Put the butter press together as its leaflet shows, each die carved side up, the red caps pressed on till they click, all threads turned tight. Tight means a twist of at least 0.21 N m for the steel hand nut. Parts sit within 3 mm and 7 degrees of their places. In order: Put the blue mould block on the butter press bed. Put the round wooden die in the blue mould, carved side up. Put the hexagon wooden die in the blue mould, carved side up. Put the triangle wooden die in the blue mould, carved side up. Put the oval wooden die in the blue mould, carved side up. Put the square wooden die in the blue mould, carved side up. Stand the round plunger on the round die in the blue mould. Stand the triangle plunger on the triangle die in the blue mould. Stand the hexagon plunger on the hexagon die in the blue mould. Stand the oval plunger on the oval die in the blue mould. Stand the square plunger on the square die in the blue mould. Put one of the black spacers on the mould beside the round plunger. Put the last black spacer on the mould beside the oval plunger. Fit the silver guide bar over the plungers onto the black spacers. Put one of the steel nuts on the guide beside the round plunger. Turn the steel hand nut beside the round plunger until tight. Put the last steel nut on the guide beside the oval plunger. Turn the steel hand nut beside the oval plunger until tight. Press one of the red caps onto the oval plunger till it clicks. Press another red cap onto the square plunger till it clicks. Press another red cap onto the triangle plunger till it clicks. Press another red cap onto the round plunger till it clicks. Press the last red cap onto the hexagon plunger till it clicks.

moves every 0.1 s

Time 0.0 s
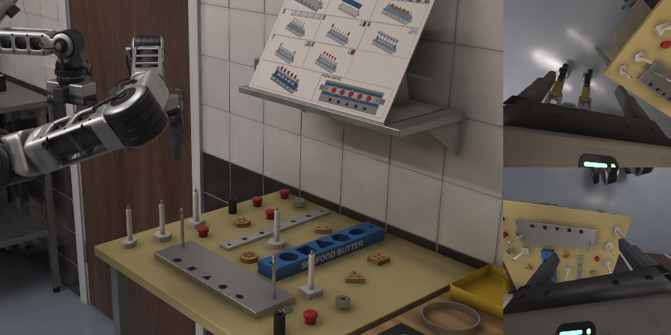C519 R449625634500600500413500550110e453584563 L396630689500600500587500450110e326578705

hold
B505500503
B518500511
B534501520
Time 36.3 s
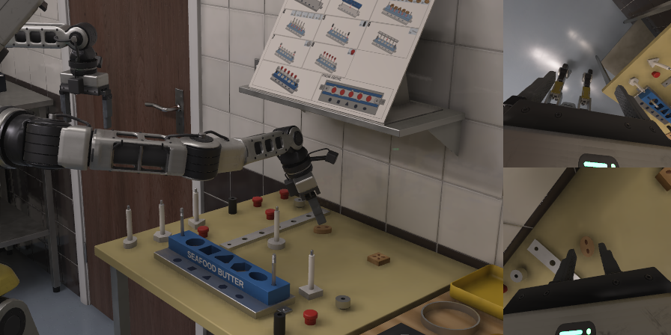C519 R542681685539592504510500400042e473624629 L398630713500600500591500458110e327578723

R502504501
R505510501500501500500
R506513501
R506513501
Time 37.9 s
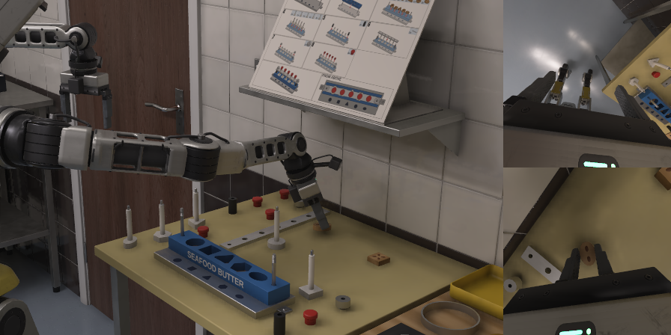C519 R544684682539592502505500400028e473625631 L398630713500600500591500458110e327578723

R491492467501509501500
R487491458500512501500
R483490454500514501500
R480490453501514501500
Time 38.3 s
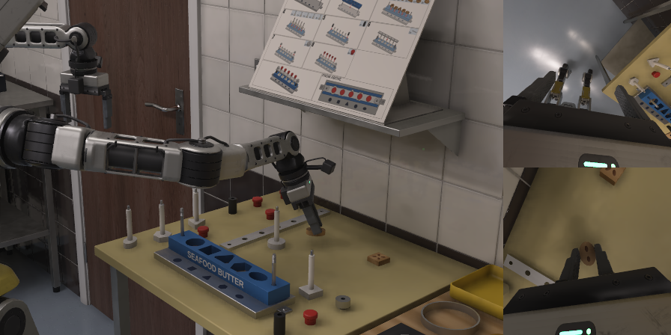C519 R538680664539592496487501401028e475622611 L398630713500600500591500458110e327578723

R478490454501515500500
R476490455500515500500
R474490456500516500500
R473490457500516500500
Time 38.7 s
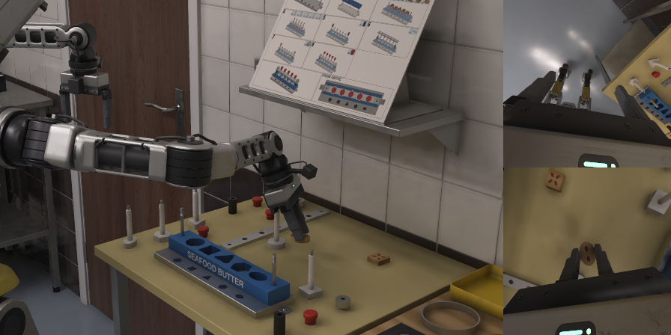C519 R527676644538592488465502406028e471615591 L398630713500600500591500458110e327579723

R472490457500516500500
R472492457500517500500e485487467
R473493457500517500500
R474495456499516501500
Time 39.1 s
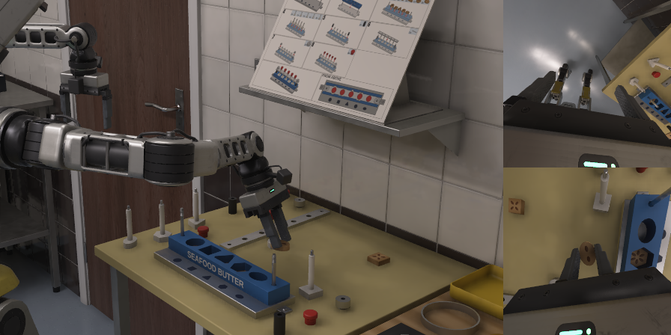C519 R515672626535591479443503418028e464608576 L398630713500600500591500458110e327579723

R475496454499516502500
R477498453500515502500
R482500457500513501500
R487502464499511501500
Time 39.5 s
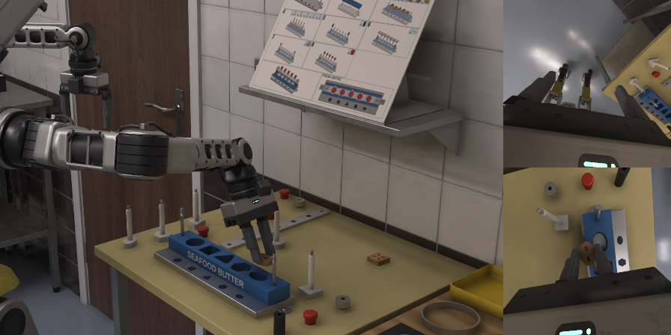C519 R506671606528592472427501431028e454602565 L398630713500600500591500458110e327579723

R492505476500508501500
R496509487500504501500
R499508495
R500504499
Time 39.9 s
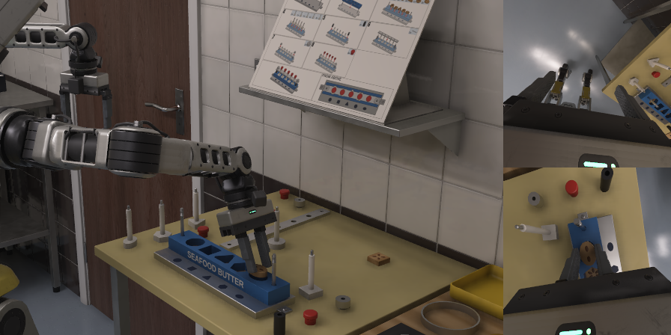C519 R505674601525592470424500435028e451600562 L398630713500600500591500458110e327579723

hold
hold
R500502500
R500505500e501504500
R500507500
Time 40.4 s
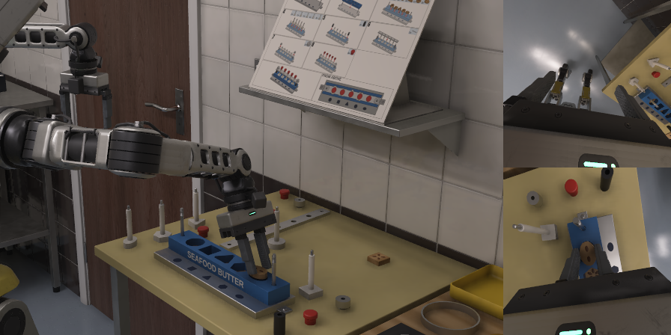C519 R505675601525592470424500435028e452600562 L398630713500600500591500458110e327579723

R500506500
R500504500
hold
hold
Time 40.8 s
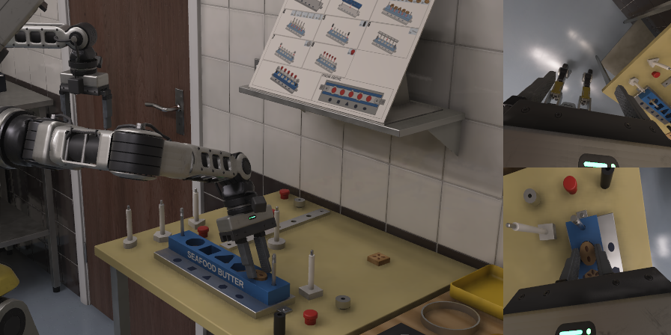C519 R505677601525592470424500435028e452601562 L398630713500600500591500458110e327579723

R500500500500500500510
hold
hold
hold
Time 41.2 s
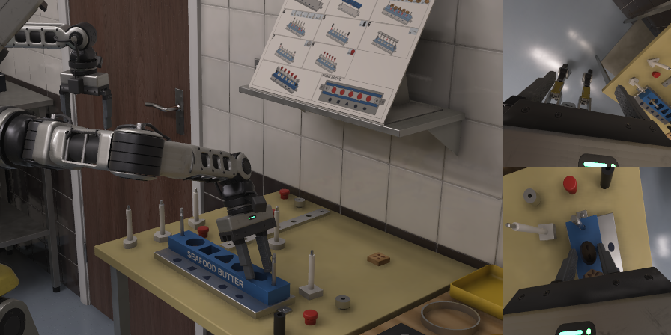C519 R505677601525592470424500435038e452601562 L398630713500600500591500458110e327579723

R500499500
R500494500
R501489500500498500500
R504490503499493499500
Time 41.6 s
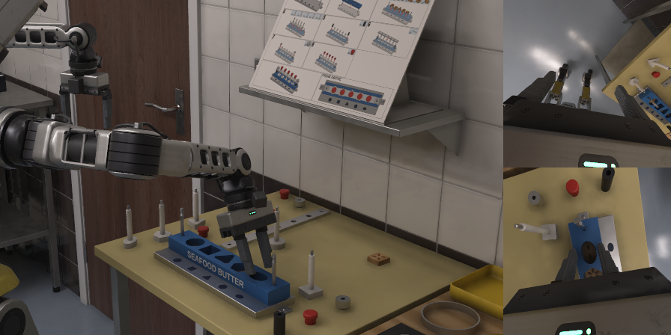C519 R505674601526592471426500433038e451600562 L398630713500600500591500458110e327579723

R507494506498489498500
R514497511497485496500
R522497517497483495500
R529498522497482496500
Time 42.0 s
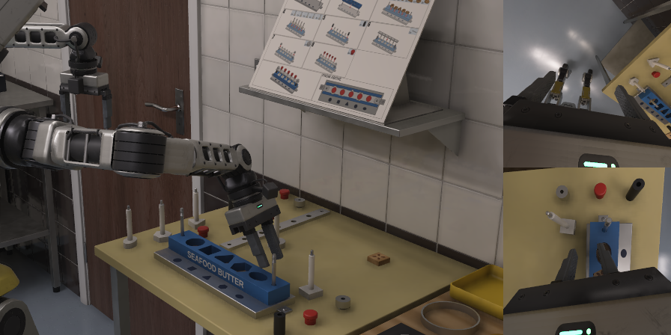C519 R511673606536589474440501420038e453601564 L398630713500600500591500458110e327579723

R533498524498481496510
R535499524499481496500
R536500523499482496500
R537501522500481496500
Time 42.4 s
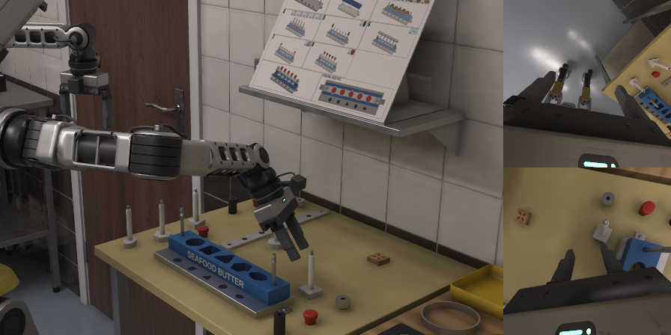C519 R528673618548586485468501405048e459604570 L398630713500600500591500458110e327579723

R536502521500481496500
R535502519500481497500
R534503517501481497500
R532503515501481497500
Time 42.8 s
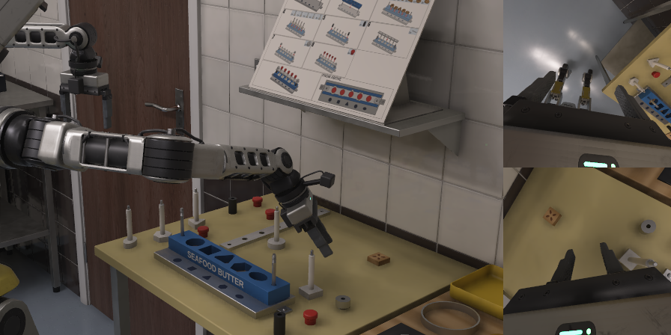C519 R543674626554584500496502400048e464607576 L398630713500600500591500458110e327579723

R530504514501481497500
R529505513501481497500
R527506512501482496500
R525506512501482495500
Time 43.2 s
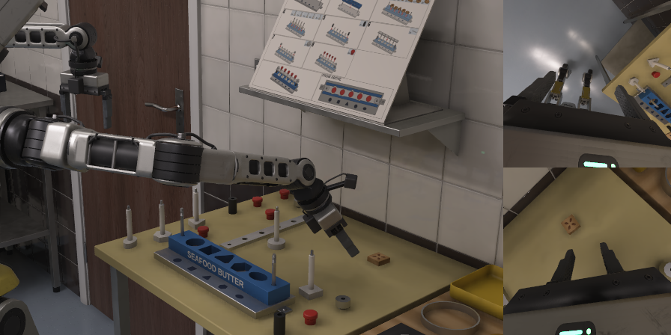C519 R555676632555582516524503403048e467611582 L398630713500600500591500458110e327579723

R524506511501482494500
R522506511501483493500
R519507512502485492500
R515506514504486490500
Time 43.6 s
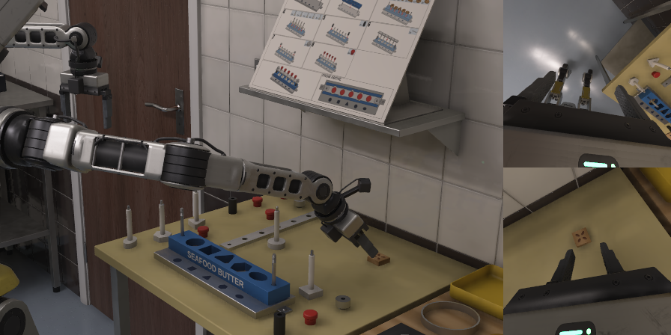C519 R564679637558575533547502412048e470615589 L398630713500600500591500458110e327579723

R512505513504487489500
R508503509503490491500
R504502506502492494500
hold
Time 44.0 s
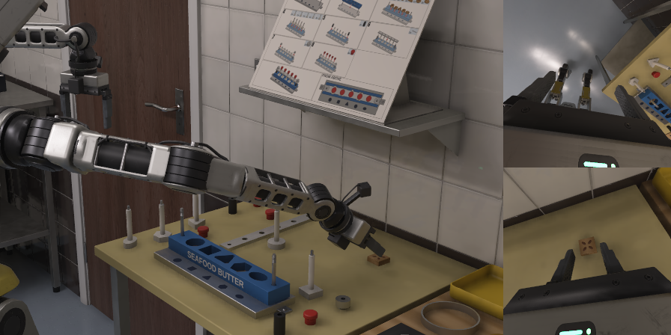C519 R567680641560566544559499419048e471618592 L398630713500600500591500458110e327579723

R500500501501499499500
hold
R500500500
hold
R501501501
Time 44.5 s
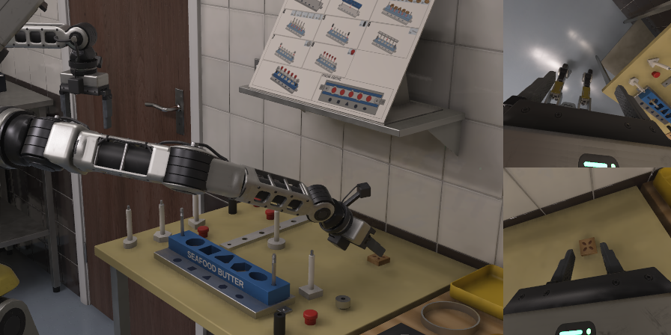C519 R567680641561566545559500419048e471618591 L398630713500600500591500458110e327579723

R506507505
R512512509
R513514510
R511512507
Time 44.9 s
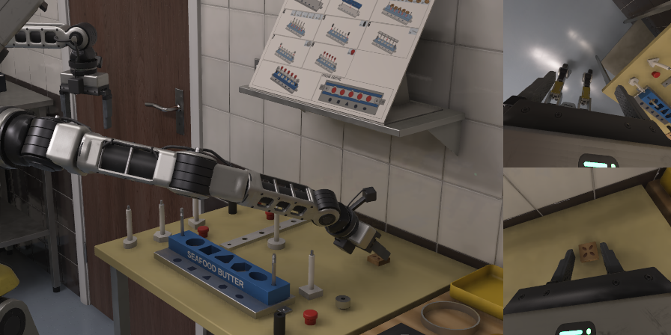C519 R571685644560566545559500420048e473624600 L398631713500600500591500458110e327579723

R506507504
hold
R501500500500500500500
R501500499500500500460
